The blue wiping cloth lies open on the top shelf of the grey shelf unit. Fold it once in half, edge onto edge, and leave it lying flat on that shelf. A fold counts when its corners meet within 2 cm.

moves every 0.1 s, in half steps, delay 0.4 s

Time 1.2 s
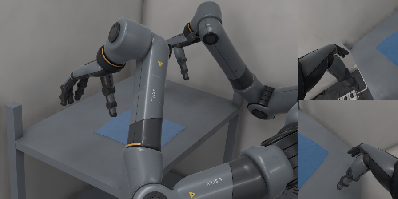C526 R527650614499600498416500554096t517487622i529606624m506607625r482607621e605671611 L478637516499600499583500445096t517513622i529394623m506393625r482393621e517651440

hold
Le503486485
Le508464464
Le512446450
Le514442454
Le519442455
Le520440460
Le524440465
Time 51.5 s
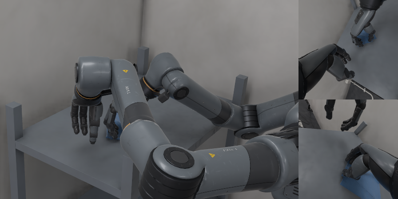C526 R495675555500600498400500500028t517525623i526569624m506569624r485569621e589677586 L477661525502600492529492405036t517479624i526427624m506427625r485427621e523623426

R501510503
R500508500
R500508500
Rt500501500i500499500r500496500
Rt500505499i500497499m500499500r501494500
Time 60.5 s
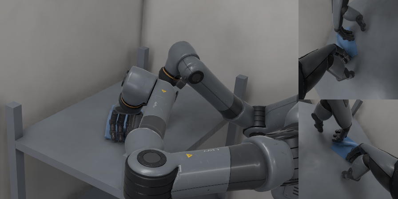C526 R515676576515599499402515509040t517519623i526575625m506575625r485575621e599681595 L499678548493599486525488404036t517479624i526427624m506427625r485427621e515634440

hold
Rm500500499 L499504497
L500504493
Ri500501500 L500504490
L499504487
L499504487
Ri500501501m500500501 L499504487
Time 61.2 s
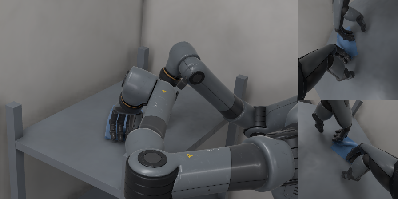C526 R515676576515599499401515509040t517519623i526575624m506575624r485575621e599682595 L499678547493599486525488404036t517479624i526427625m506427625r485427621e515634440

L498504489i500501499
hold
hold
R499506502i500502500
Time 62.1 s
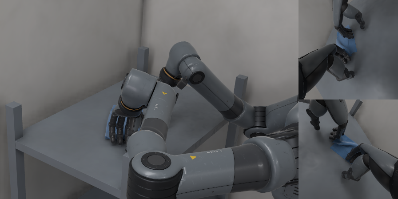C526 R515676576515599499401515509040t517518623i526574625m506575625r485575621e599682595 L499678544494599486525488404036t517479624i526427624m506427625r485427621e516633437

L500490522
L500498522
Ri500503500 L500506517
L499512509
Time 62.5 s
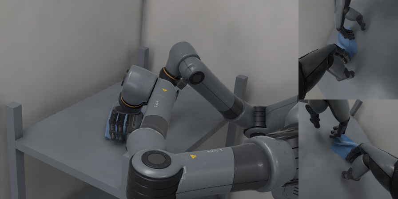C526 R515676576515599499401515509040t517518623i526574625m506575625r485575621e599682595 L499676544493599486525488404036t517479624i526427624m506427625r485427621e516632438

L501514503
Ri500503501 L500512500
hold
hold
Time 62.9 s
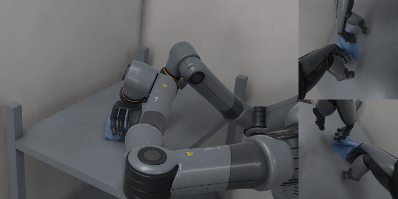C526 R515676576515599499401515508040t517518623i526575624m506575625r485575621e599682595 L499675549494599486525488404036t517479624i526427624m506427625r485427621e514633442

hold
hold
L497502501
L497504501
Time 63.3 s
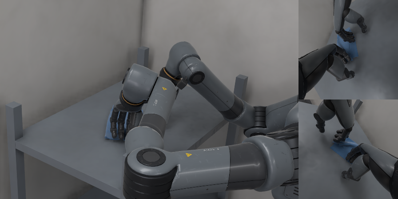C526 R515676576515599499401515508040t517518623i526575625m506575625r485575621e599682595 L499677549493599486525488404036t517479624i526427624m506427625r485427621e514634442

L500504500
hold
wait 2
L497502501
hold
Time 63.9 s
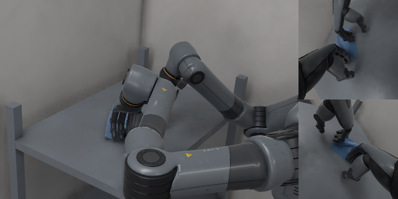C526 R515676576514599499401515508040t517518623i526575625m506575625r485575621e599682595 L499678549493599486525488404036t517479624i526427624m506427625r485427621e514634442

hold
L499504502
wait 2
Ri500504500
Li500499501
hold
L500502500
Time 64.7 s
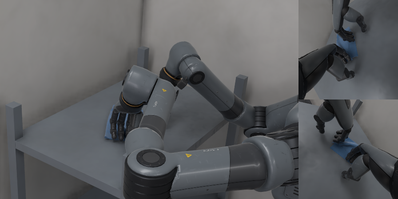C526 R515676576515599499401515508040t517518623i526575625m506575625r485575621e599682595 L499678549493599486525488404035t517479624i526428624m506427625r485427621e514634442

Ri500503500
hold
L497504501
hold
Ri500502501 Li500498500
hold
L498504499
L499504494
L498502492
Ri500502500 L498502489
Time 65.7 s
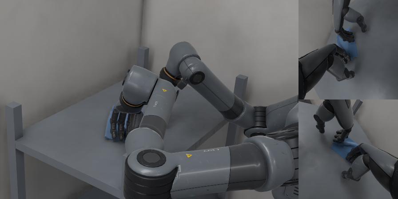C526 R515676576515599499401515509040t517518623i526576625m506575625r485575621e599682595 L499678549493599486525488404035t517479624i526428625m506427625r485427621e514634442

L498502489
L499502487
L498502492
Li500501500
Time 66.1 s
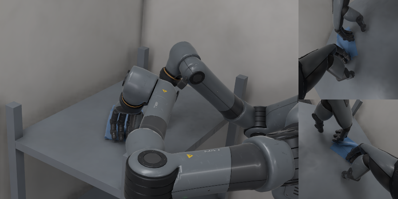C526 R515676576514599499401515508040t517518623i526575625m506575625r485575621e599682595 L499678547493599486525488404036t517479624i526426625m506427625r485427621e514634441

Ri500502501
hold
hold
L498502499
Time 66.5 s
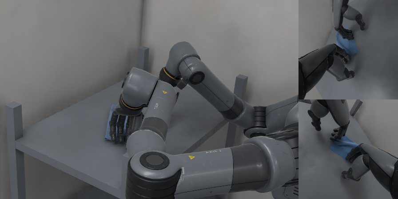C526 R515676576515599499401515509040t517518623i526575625m506575625r485575621e599682595 L499678545493599486525488404036t517479624i526426625m506427625r485427621e515633438

R500500500 L498494499
R500490500i500502500 L498482499
R495480497500500500500i500501500 L490468490501498498500
R491474489499498504500i500499499 L478460473502498497500
R484476477500496507500 L466458455503498495500
R475480466499496509500i500499500 L459460443505496493500
R463488455499496509500 L454462439506496492500
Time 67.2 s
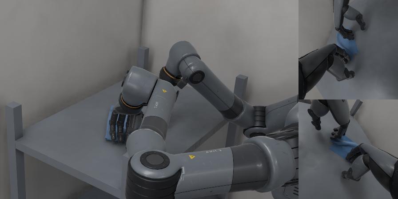C526 R515675576515599499402515508041t517518623i526577625m506575625r485575621e598680595 L499675545494599486525488404036t517479624i526427625m506427625r485427621e516632437

R455496449499496509500 L451464440505496493500
R450502446500496510500 L457472446503496495500
R451504444500496510500 L466482455502498497500
R457506449499496509500 L475488466
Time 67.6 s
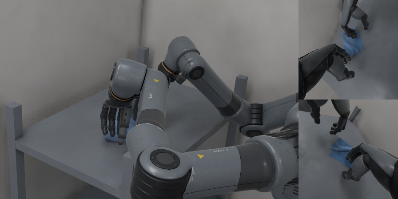C526 R511670572511599498401511506040t517518623i526576625m506575625r485575621e595679594 L492668537497599488527489404036t517479624i526427625m506427625r485427621e519628431

R463508455499498509500 L483494479
R471512465499498509500 L491496489
R479514478
R489512488 L500500500
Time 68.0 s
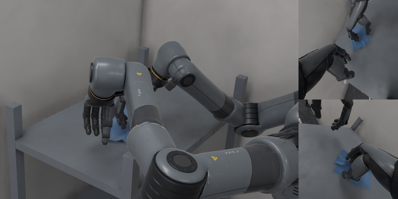C526 R501670561505600498400505503040t517518623i526575625m506575625r485575621e589676589 L483662525501600491528491405036t517479624i526427625m506427625r485427621e525623424

R496508495
R500504500
R502502501
hold
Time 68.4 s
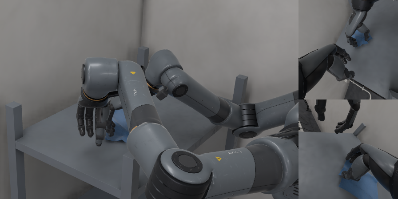C526 R494672553500600498400500502040t517518623i526575625m506575625r485575621e587675585 L481661522502600491528491404036t517479624i526427625m506427625r485427621e526622423

hold
Ri500498500m500499500
R500502500500496500500t500505500i499495500m500495500r500496500
R501504498500488500500
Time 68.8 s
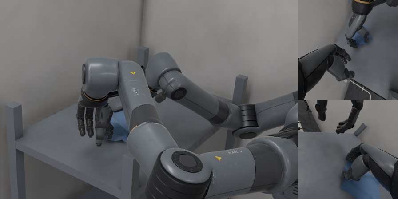C526 R494674552499600498400499502040t517518623i526575625m506575625r485575621e587675584 L481661522501600491528491404036t517479624i526427625m506427625r485427621e526622423

R503506499500488500500t500501500i500498500m500499500r500496500
R503506499t500504499i500496499m500499499
R501504498500498500500t500501500i500499500m500499500
R500502500t500503500i500497500m500498500
Rt501506499i500496499m500497499
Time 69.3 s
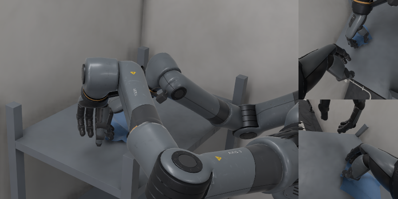C526 R494674552499600498400499496032t517522623i526571625m506571625r485572621e587676585 L481661522501600491528491405036t517479624i526427625m506427625r485427621e526622423

Rt500500501i500501500m500500499
Rm500501500
R501504498
R501508498t500499500
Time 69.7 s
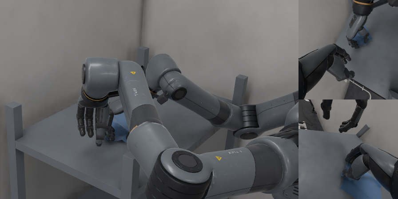C526 R494675552499600498400499495027t517525623i525568625m506569624r485570621e588676585 L481661522501600491528491405036t517479624i526427625m506427625r485427621e526622423

R500510500
R500508500
R500506500
R502506501
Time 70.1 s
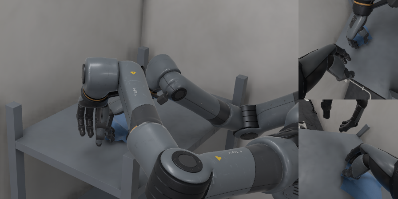C526 R494676552500600498400499495030t517524624i526570625m506570624r485570621e588677585 L481661522501600491528491405036t517479624i526427625m506427625r485427621e526622423

hold
Rt500499500
hold
Rm500500501
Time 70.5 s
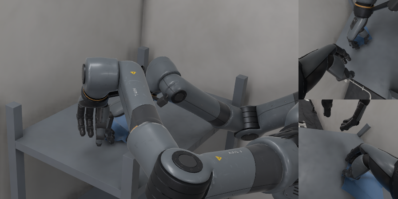C526 R494677552499600498400499495029t517524624i526570625m506570624r485570621e589677585 L481661522501600491528491405036t517479624i526427625m506427625r485427621e526622423

Ri500499500
R499506502t500504500i499495500m500496500r500496500
R497506501m500495500
R496504499t500505500i499494500r500496500
R494504501t500504500i499494500m500496500r500496500
R493504500t500504500i499494500m500496500r500496500
R493506500t500504500i499494500m500496501r500496500
